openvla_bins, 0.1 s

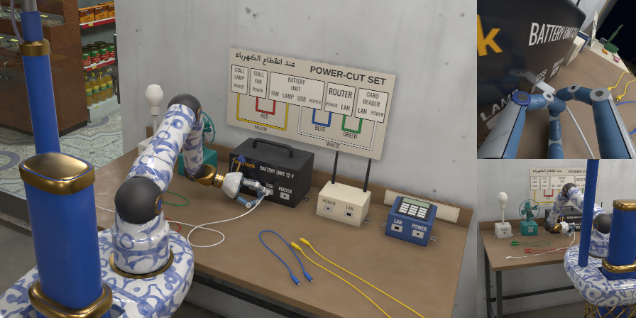R 88 123 1719, 94 33 6, -14 53 -84, 1, tips 0 6 123, 10 3 133, -9 1 134. Base. Camera 894, 4 -90 -43

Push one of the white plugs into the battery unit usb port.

120 125 125 128 128 128 44 128 126 129 127 128 129 127 129 128 128 128 128
